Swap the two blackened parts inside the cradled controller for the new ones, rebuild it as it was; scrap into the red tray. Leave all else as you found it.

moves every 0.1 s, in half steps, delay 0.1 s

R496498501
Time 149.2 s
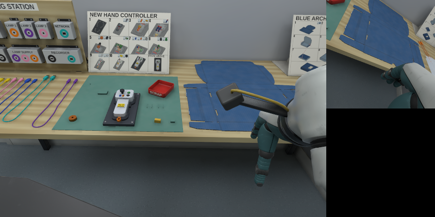C537 R548574314500600500534500594096t515488623i521606624m504606625r487607622l472604602e581485234

R498492500e501500494
R498478500e499486494
R498460500e499466494
R496448501e497454495
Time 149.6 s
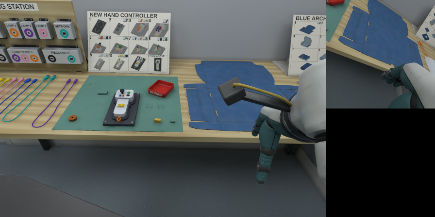C537 R548571314500600500534500594096t515488623i521606624m504606625r487607622l472604602e581484234

R496446501e496454493
R496456499e499460494
R498460500e499460496
R498460500e498458500
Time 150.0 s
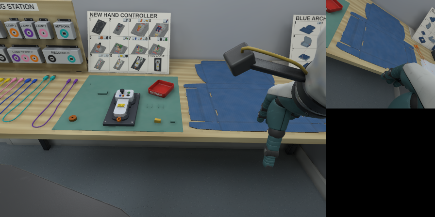C537 R548561314500600500534500594096t515488623i521606624m504606625r487607622l472604602e580473233

R498462500e498458502
R498464500e499456504
R498472502e500460510
Re501480506
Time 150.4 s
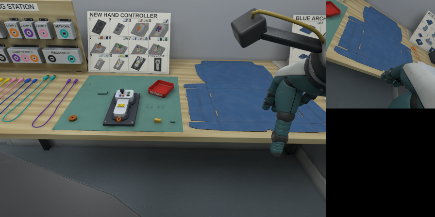C537 R548553314500600500534500594096t515488623i521606624m504606625r487607622l472604602e580463235

hold
hold
hold
R496494501
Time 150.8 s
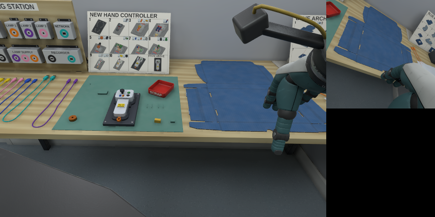C537 R548553314500600500534500594096t515488623i521606624m504606625r487607622l472604602e579459236

hold
B502505504
B506514511
B510524520
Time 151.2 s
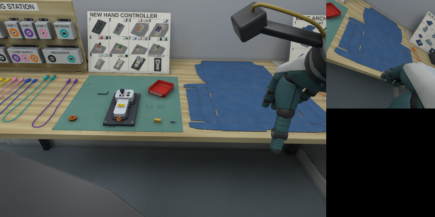C537 R547553315499600500533500594096t515488623i521606624m504606625r487607622l472604602e579459237

B513533527
B517541534
B520549540
B521554545
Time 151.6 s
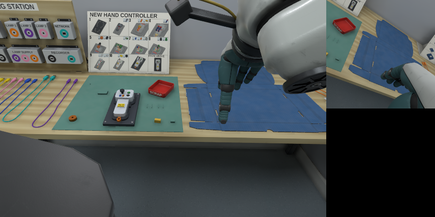C537 R527553334500600500524500597096t515488623i521606624m504606625r487607622l472604602e568458258

B522558547
B524561550
B524563552
B523562552
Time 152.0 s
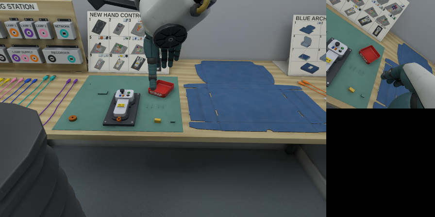C537 R492553362500600500510500600096t515488623i521606624m504606625r487607622l472604602e545459290

B523560549
B522556546
B520551542
B517544537
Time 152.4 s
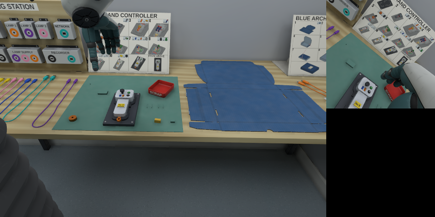C537 R452553384500600500495500600096t515488623i521606624m504606625r487607622l472604602e515460320

B515537531
B512529524
B508520516
B504510508
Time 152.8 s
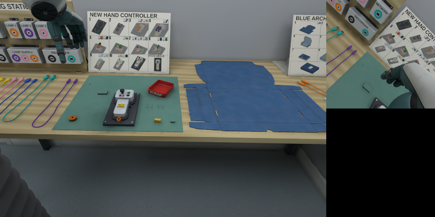C537 R428553393500600500486500599096t515488623i521606624m504606625r487607622l472604602e495460337

hold
hold
hold
hold
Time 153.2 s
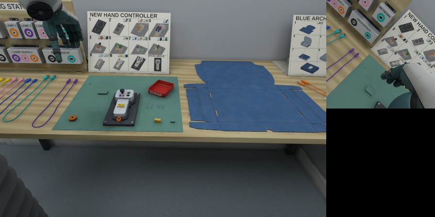C537 R427553394499600500486500599096t515488623i521606624m504606625r487607622l472604602e491460339

hold
hold
hold
hold
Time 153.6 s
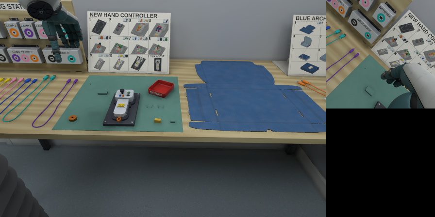C537 R426553394500600500486500599096t515488623i521606624m504606625r487607622l472604602e490459340

hold
E490499
E465498
E432496
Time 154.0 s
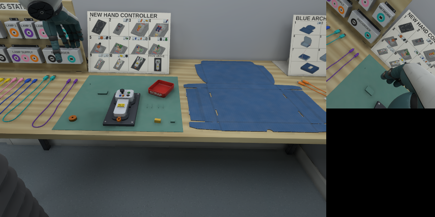C537 R426553394500600500486500599096t515488623i521606624m504606625r487607622l472604602e491460340

E406495
R496498499 E397494
E408495
E437496
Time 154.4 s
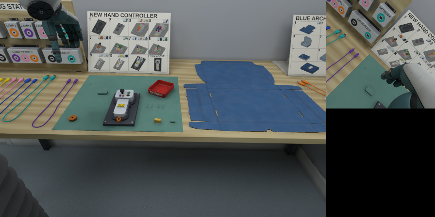C537 R426553394500600500486500599096t515488623i521606624m504606625r487607622l472604602e491459340

hold
hold
hold
hold
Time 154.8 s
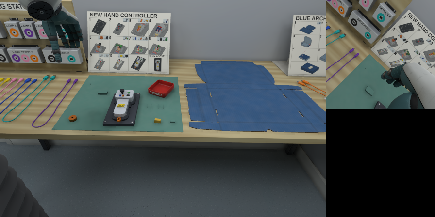C537 R426553394500600500486500599096t515488623i521606624m504606625r487607622l472604602e490459340

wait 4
Ri501500500m501500500r500484501l500495502
Ri502500500r500456492l502471507
Ri502500500m502500500r502438465l506442491
Rr503452448l507442463
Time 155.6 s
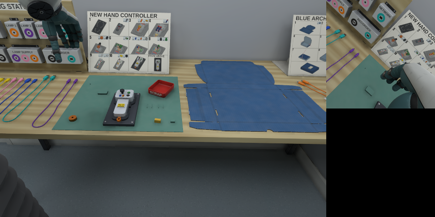C537 R426553394500600500486500599096t515488623i522605624m505606625r487587622l472595606e490459340

Rr502479458l505467455
Rl501493467
Rr500500495l500500489
Rr500500498l501500498
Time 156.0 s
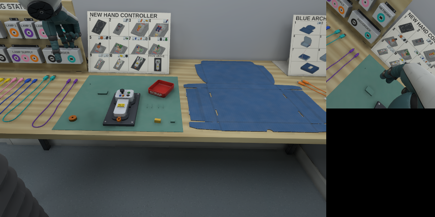C537 R426553394500600500486500599096t515488623i523606624m506606625r490540571l478539565e490459340

R498498501r500500498l501500498
R501496504502500499500r500500498l500501497
R507492509504502499500r500500498l500500498
R512490513506504498500r500500498l500500499
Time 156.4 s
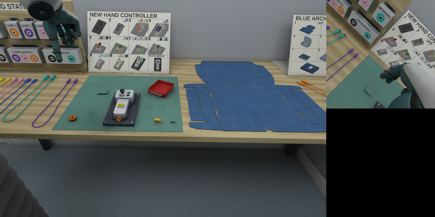C537 R427552394500600501486499599096t515488623i523606624m506606625r490540568l479539560e491460339

R517490516506506500500
R522488521508508500500
R528484525510510499500
R535484528512510499500r500501500
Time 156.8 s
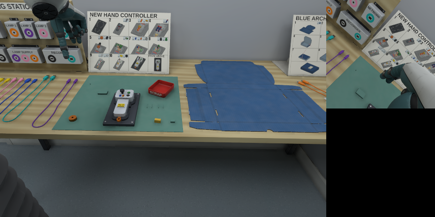C537 R431550398500600506491494599096t515488623i523606624m506606625r490540566l479539560e494463336

R539484528512512499500
R546484529512514499500
R550484530512516499500
R554488528512518499500
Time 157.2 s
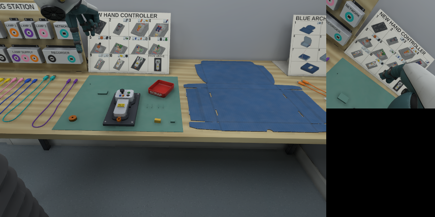C537 R441547405502599514500486599096t515488623i523606624m506606625r490540566l479539560e499471328

R557490524512518499500
R560494521510520499500
R561500518508522500500
R558506515506522500500
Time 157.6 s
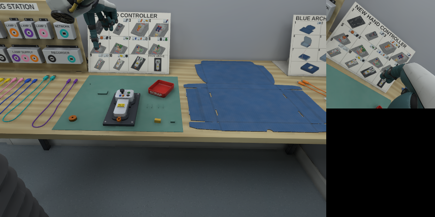C537 R454546410504598521514478597096t515488623i523606624m506606625r490540566l479539560e502485319

R555512510504520501500
R552518506502520501500
R546526502501522502500e479594469
R539534499497520505500e473592477
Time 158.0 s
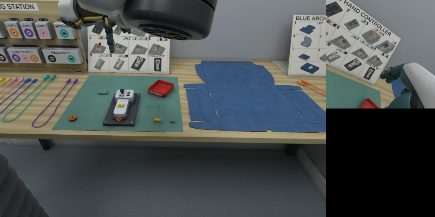C537 R466550412507597523529476593096t515488623i523606624m506606625r490540566l479539560e501503311

R531542498495518505500e463596479
R522544496493518506500
R513548494494520508500
R505546495494520508500
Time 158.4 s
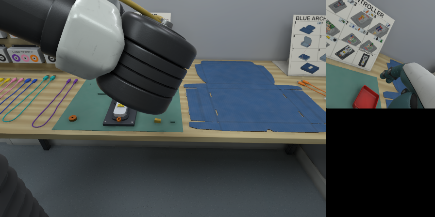C537 R473559411504598518542482589096t515488623i523606624m506606625r490540566l479539560e494524306

R502548493492520508500
R498546494491522507500
R496542495493526506500
R494536493493528506500
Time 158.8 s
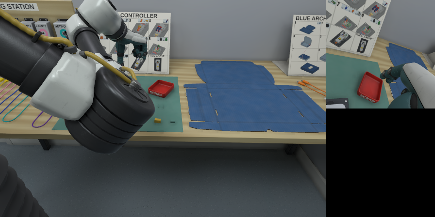C537 R473569409501599512557489582096t515488623i523606624m506606625r490540566l479539560e481541306

R491532490493530504500
R488528489492532502500
R486524487494532502500
R484520488494532502500
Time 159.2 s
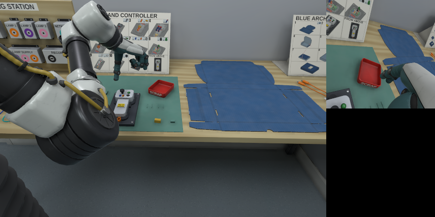C537 R472576407500600507574495567096t515488623i523606624m506606625r490540566l479539560e466553310

R482516486494532500500
R480512487494528500500
R480510487494524502500
R480506489496522501500
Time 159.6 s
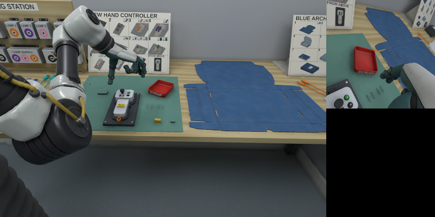C537 R468580404500600503587498550096t515488623i523606624m506606625r490540566l479539560e452559314

R480504489496518499500
R481502491496514499500
R486500494498510501500
R491498496498508501500
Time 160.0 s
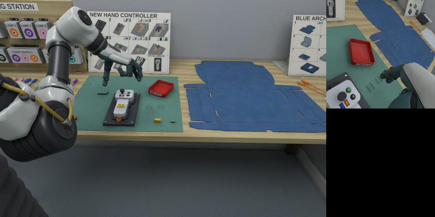C537 R464582402500600501592500539096t515488623i523606624m506606625r490540566l479539560e444561316

R495498497
hold
hold
R498496499
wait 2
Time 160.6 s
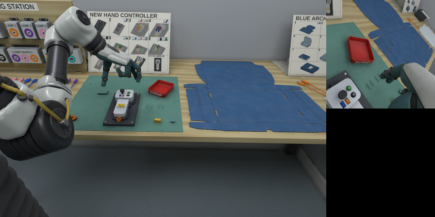C537 R464582402500600500593500536096t515488623i523606624m506606625r490540566l479539560e442562317

hold
R496494499
hold
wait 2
R498506499500506500500t500510501i500486501m500489500
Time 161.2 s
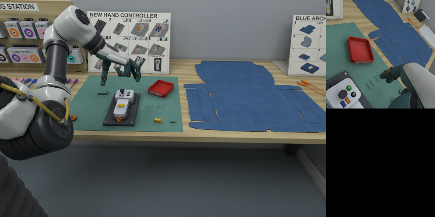C537 R463581402500600500593500536096t515488623i523606624m506606625r490540566l479539560e442562317

R498514499500512500500t500512501i500485501m500488500
R498528499499524498500t500513501i501487500m500488500
R498540501499532498500t500512500i501489500m500488500
R498546501500536500500t500512500i500495500m500488500
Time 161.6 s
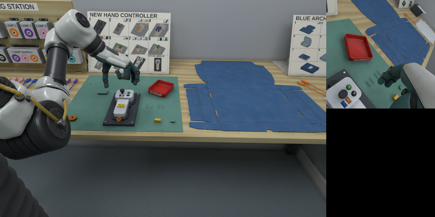C537 R464585402500600500596500528078t515500624i523591625m506595625r490540566l479539560e439562318

R500542500502536499500t500505500i500495500m500495500
R498534499502528499500t500504500i500497500m500496500
R498520499499518498500t500509500i500494500m500495499r500500499l500500499
R498508499500510500500t500502500i500499500m500498500l501500500
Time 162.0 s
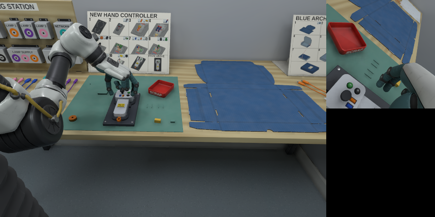C537 R464594402500600500600500503060t515509624i524583625m506585625r490540566l479539560e435562322

R498500499500504500500t501512499i499494500m500494499r500500498l500500499
Rt500497500i500502500m500501500r500500501l500500501
Rr500500501
Rr500500501
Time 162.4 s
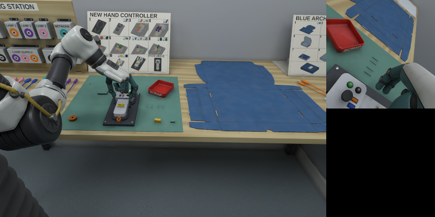C537 R463596402500600500600500499046t516518624i523579626m506580625r490540565l479539559e434562323

hold
hold
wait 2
R500506500
R502516499
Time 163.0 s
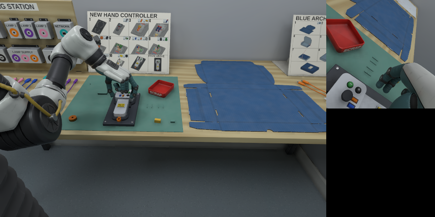C537 R463596402500600500600500499056t515511624i524582625m506582625r490540566l479539560e434562323

R501530498500502500500
R501538498
R499534498
R499522498
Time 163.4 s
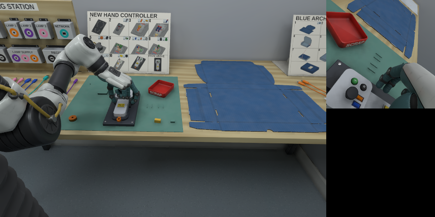C537 R464603402500600500600500498056t515511624i524582625m506582625r490540566l479539560e433562322

hold
R498500499
hold
hold
Rt500507500i500494500m500495501
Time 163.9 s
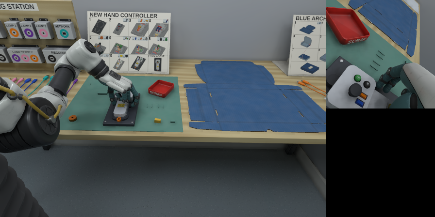C537 R464605402500600500600500498056t515511624i524582625m506582625r490540566l479539560e433562322

Rt500513500i500488500m500488501
Ri500488500m500488500
Rt500499500i500488500m500487500
Rt501507498i500499499m500499498r500500499l500500499
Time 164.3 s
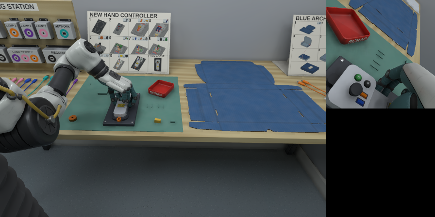C537 R464605402500600500600500498039t515517625i524571626m506571626r490540566l479539560e433562322

R502498499t502522495i499494498m500495497r500500497l501500497
Rt503537489i498489496m500490494
Rt503538488i498487496m500488495r500500497l501501497
Rt504539487i498484495m499485494r500500497l501500497
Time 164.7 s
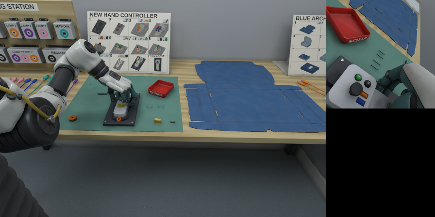C537 R464605402500600500600500498036t515519624i523570625m506570624r490540564l479539557e433562322

R504492499m499484495r500500497l501500498
R504488499r500500497l500500498
R502486499m500485495r500500497l500500498
R500486500
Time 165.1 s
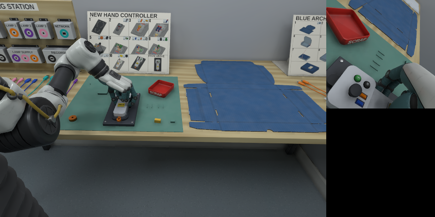C537 R464605402500600500600500498036t516519624i523570625m506569625r490540560l479539554e433562322

R500486500t503538487r500501497l500501498
R500484500
R498484499
R498482499
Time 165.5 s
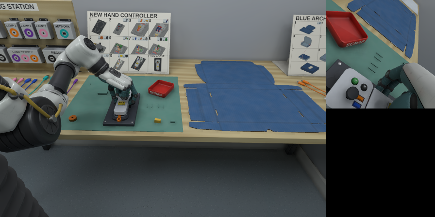C537 R464602402500600500600500498036t515519624i523570625m506570625r490541557l479540552e434562322

R498486499t503537487i499483495m499484494r499501499l500501499
hold
hold
Rr500502499
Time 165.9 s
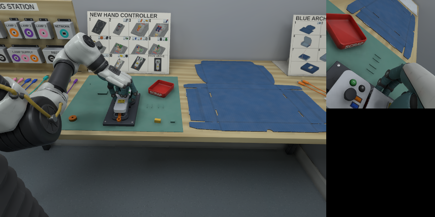C537 R464601402500600500600500498035t515519624i524570625m506570625r490542556l478541551e434562322

R498496499t502535489i498484496m499485495
R498486501t502532491i498486497m500487496
R499476502500498500500t502529492i498487497m500488496
R497470513500492500500t502527493i499488497
R496468524500484500500t502525494m499488496
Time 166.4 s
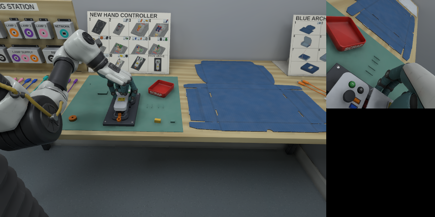C537 R464598402500600500600500499036t515520624i524571625m507571625r490543556l478541551e434562323

R496478538500474500500i499488497m499489496
R495490549500468500500t502524494i498489497
R494496554500464500500
R495496555502462499500m500490496
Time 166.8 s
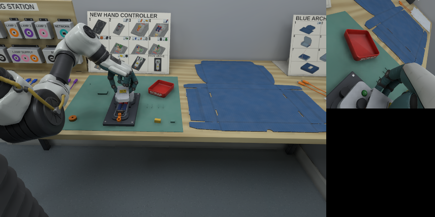C537 R463595411500600500598500519036t515519624i524570625m506571625r490543556l478541551e434561326

R495496555502462499500t502523495
R494496554500462500500i499490498
R494496554500462500500
R495496555502462501500
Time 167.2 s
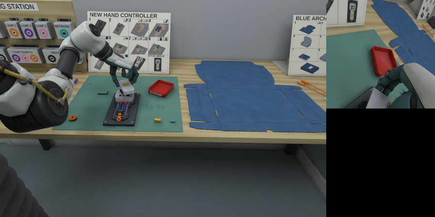C537 R463595423500600499589500545036t515519624i523571625m506571625r490543556l478541551e435559331

R495496555502464501500
R494496554502464499500
R494496554502464499500
R494496554500464500500
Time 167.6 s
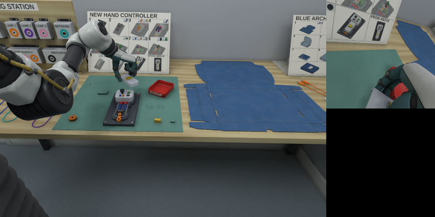C537 R462595435500600500574500567036t515519624i523571625m506571625r490543556l478541551e436556338

R494498552500464500500
R494506545502468499500
R496526530502478499500
R496546516500488500500
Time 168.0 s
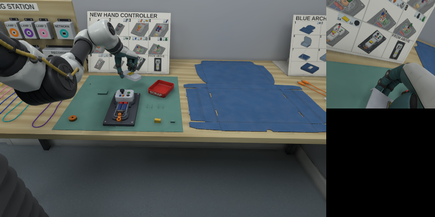C537 R461596446500600500555500583036t515519624i523571625m506571625r490543556l478541551e436551345

R497558505
R498556501
R499544496502500499500
R497524497
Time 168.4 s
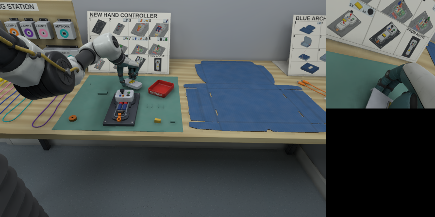C537 R461609447500600499552501585036t515519624i523571625m506571625r490543556l478541551e435550348

R499508498
hold
hold
Rt501517496i500492498m499493498
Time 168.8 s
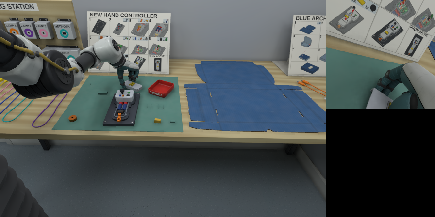C537 R461610447500600500552500585036t515519624i523571625m506571625r490543556l478541551e434549348

Rt500506499i500497499m500497499
Rt500499500i500501500m500501500
R499504496500500500500t500497500i500504500m500503500
Rt500495500i500505500m500505500
